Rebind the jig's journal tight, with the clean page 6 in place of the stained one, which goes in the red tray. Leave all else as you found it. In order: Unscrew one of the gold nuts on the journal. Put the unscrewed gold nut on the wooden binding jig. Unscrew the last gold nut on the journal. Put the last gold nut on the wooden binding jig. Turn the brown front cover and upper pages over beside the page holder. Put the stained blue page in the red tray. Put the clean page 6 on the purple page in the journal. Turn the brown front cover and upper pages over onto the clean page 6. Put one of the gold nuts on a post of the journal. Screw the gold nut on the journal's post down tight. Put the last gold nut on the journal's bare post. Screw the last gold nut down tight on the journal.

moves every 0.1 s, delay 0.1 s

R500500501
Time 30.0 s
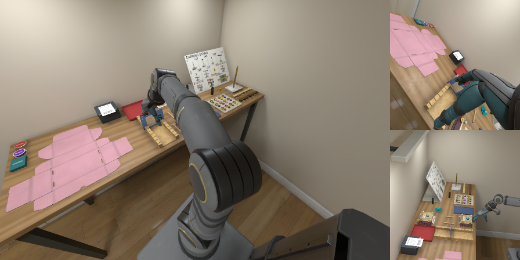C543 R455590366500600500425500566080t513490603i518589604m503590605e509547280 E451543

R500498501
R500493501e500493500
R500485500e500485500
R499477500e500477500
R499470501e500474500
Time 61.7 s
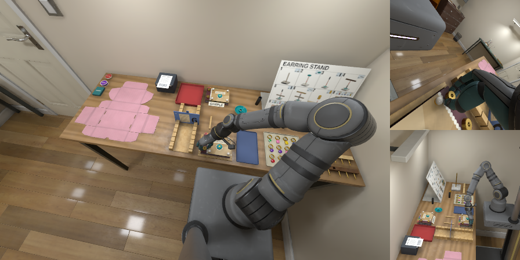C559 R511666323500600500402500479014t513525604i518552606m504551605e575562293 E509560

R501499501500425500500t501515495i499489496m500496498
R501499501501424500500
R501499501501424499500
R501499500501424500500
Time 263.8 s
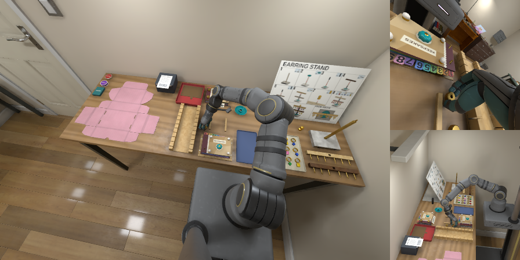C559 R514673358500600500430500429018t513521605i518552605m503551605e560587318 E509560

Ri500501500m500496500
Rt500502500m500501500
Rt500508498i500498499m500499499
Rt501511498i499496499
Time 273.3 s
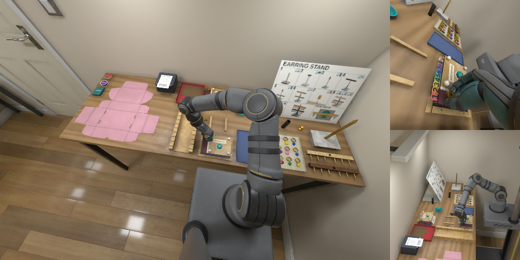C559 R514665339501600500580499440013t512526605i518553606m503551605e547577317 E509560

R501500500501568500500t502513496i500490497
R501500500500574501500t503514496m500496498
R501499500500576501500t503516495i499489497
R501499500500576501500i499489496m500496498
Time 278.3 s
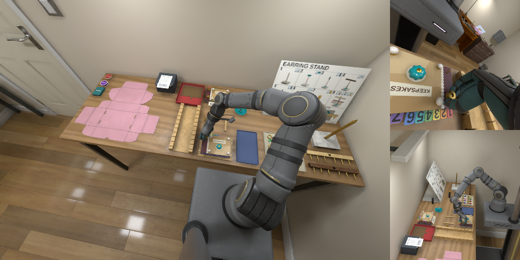C559 R514666339500600500424500435014t512526604i518554605m504552605e569573308 E509560

Rt501508498i500495499m500497499
R501499500500500500500
Rt501506498i500497499m500498499
R501500500500497500500t500502500i500499500m500499500
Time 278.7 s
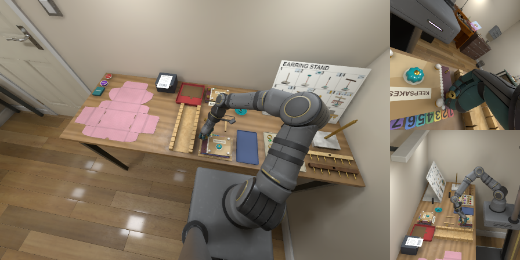C559 R514666339500600500424500436014t512526604i518554605m503552605e569572307 E509560

R500500500500490500500t500499500i500501500m500501500
R500500500500470500500t500499500i500501500m500501500
R500499500500449500500t500498500i500502500m500502500
R500500500500433500500t500498500i500503500m500503500
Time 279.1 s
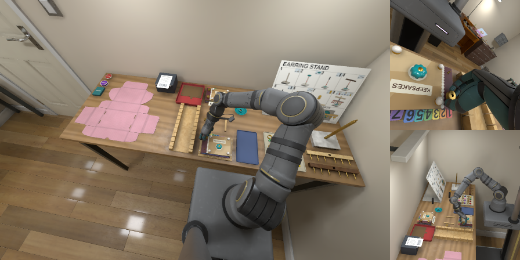C559 R514666339500600500437500422017t512524604i518555605m503554605e567574309 E509560

R500500500500428500500t500497500m500503500
R501500500500426500500m500504500
R501499500500426500500t500498500
R500499500500425499500t501498500i500501500
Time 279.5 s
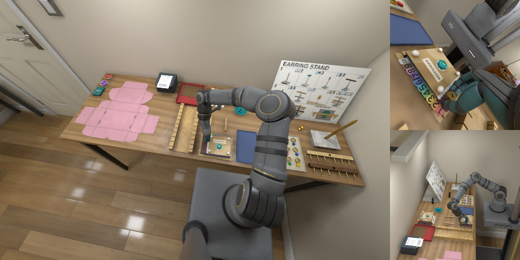C559 R514666339500600500526500404024t512521604i518558605m503558605e554580317 E509560

R500499500500429499500m500501500
R500499500500450499500
R501499500500474499500
hold
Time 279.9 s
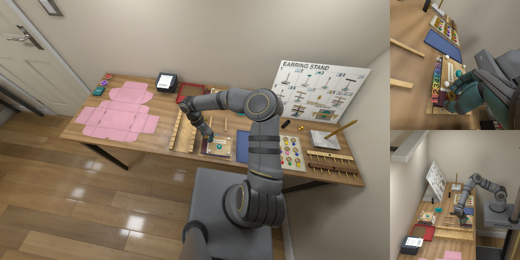C559 R514666339500600500578500438026t513520604i518558605m503559605e548578317 E509560

Ri499501500
R501499500500500500500
hold
Rt500502500i500498500m500497500
Rt500504500i500496500m500495500
Ri500496500m500495500
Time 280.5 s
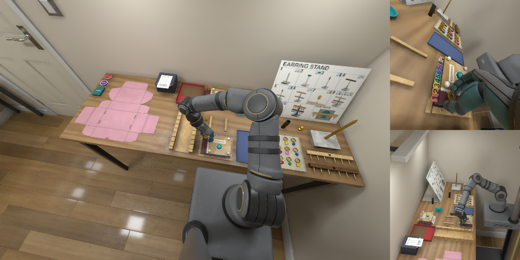C559 R514666339501600500580499441026t513520604i517559605m503558605e547578317 E509560

Rt500504500i500495500m500495500
Rt500503500i500495500m500495500
Rt500498500i500495500m500495500
Ri501500500m500497500
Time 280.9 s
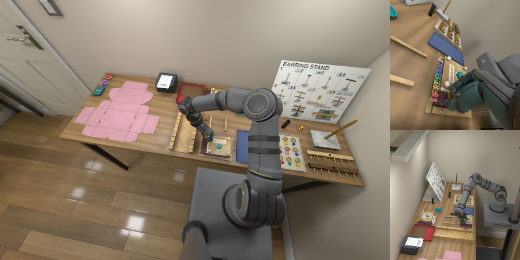C559 R514666339501600500580499440017t513523604i517554605m503552605e547578317 E509560

Rt500505499i500497499m500499499
Rt501512498i500494498m501497498
hold
R500500500500504500500i500493498m500496498
R501500500500525500500t500510497m500495498
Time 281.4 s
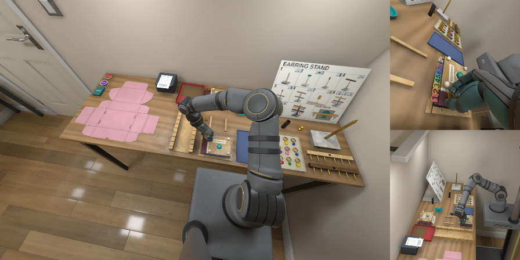C559 R514666339501600500580499440014t513524604i518552605m504551605e547578317 E509560

R501500500500549500500
R501500500500568501500i499493498
R501500500500574501500t502512497i499493498
R501500500500576500500t503513496i499492497m500495498
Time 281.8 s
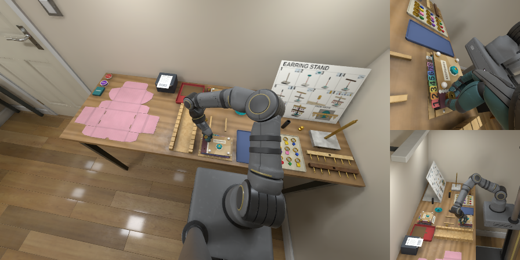C559 R514666339501600500547500412014t512524604i518551605m503551605e550579317 E509560

R501500500500576500500t503514496i499491497
R501500500500576500500
R501499501500572500500
R501499501500551500500
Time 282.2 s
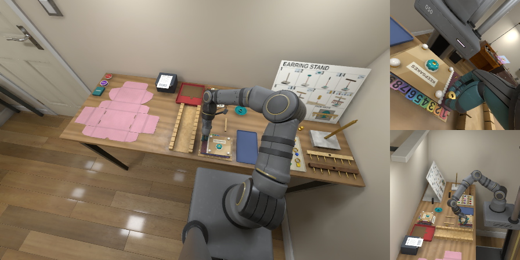C559 R514666339501600500460500408013t512525604i518551605m503551605e562576313 E509560

R501500501500527500500
hold
hold
hold
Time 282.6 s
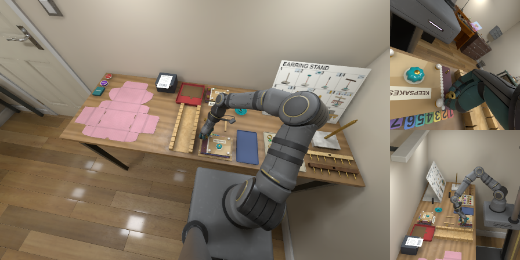C559 R514666339501600500424500435013t512525604i518552605m503551605e568572308 E509560

R501500500500497501500t502507498i499495498m500497499
R501500500500491500500t499500500i500499500m500499500
R500500500500471500500t500499500i500501500m500501500
R500500500500449500500t500498500i500502500m500502500
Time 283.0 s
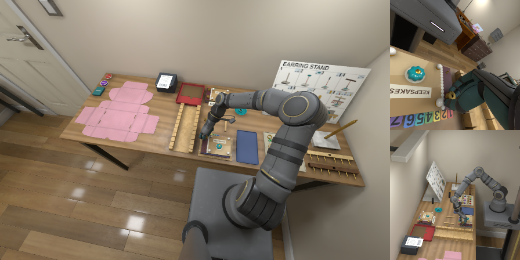C559 R514666339500600500428500431015t512524604i518553605m503551605e568573308 E509560

R500500500500433500500t500498500i500502500m500503500
R500500500500427500500t500498500i500503500m500503500
R500499500500426500500t500496500i500505500m500506500
R500499499500426500500t500497500
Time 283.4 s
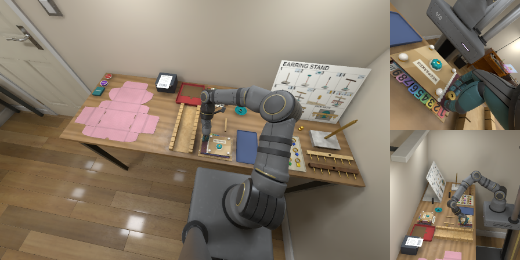C559 R514666339500600500494500400020t512521604i518555605m503554605e559578315 E509560

R501499500500426499500m501504500
R501499500500429499500
R500499500500450499500
R500499500500473500500
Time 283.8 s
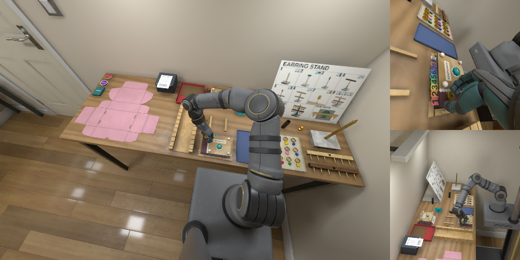C559 R514666339500600500576500435027t512519604i518559605m504559605e547578317 E509560

R501500500500492500500
R501500500
hold
hold
hold
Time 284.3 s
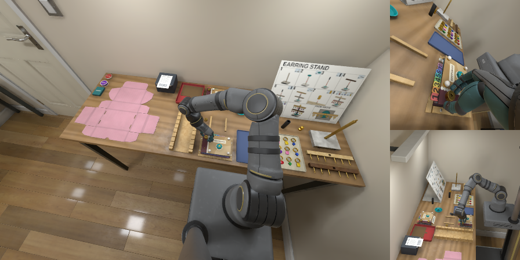C559 R514666339500600500580500441027t512519604i518559605m504559605e547577317 E509560

R501499500t501505500i500495500m500495500
hold
Ri500495500m500495500
Rt500504500i500495500m500495500
Rt500499500i500495500m500495500
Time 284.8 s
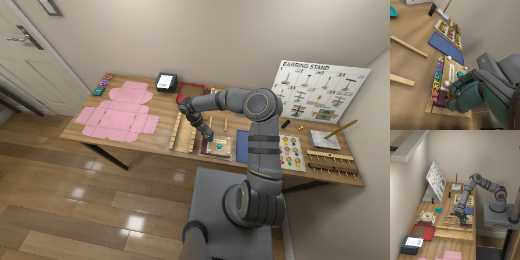C559 R514666339500600500580500441018t513523604i518554605m504554605e547577317 E509560

Ri499500500m500495500
Rm500494500
Rt500504499i500496499m500499499
Rt501510498i500491498m500498498
Rt501514496i500489497m500496497
R500500500500514500500t501511497i499491497m500496498e505506503
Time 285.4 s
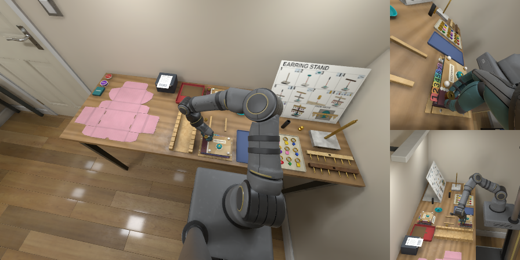C559 R514666339500600500580500440015t513523604i518552606m504550605e547577317 E509560

R500500500500537500500
R501500500500560500500t501509498
R501500500500572500500m500497499
R501500500500576500500t502511497
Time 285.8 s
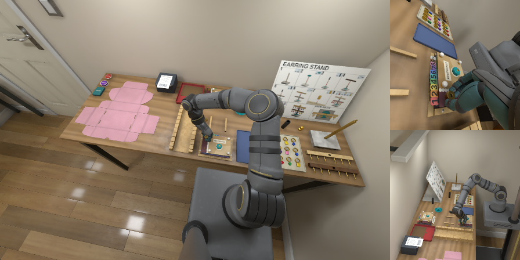C559 R514666339500600500556500417014t512524604i518552606m503549605e550580317 E509560

R501500500500576500500t503513497i500491497
R501499500500576501500t503514496i500490497
R501499500500576501500t503515496m501497499
R502499500500563501500
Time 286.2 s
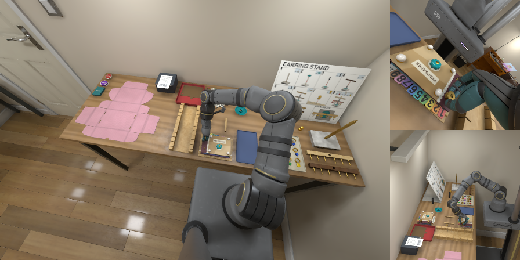C559 R514666339501600500460500408013t511524604i519551605m503549605e564576312 E509560

R502500500500539500500i498490496m500496498
hold
R501500500500504500500t505514496
hold
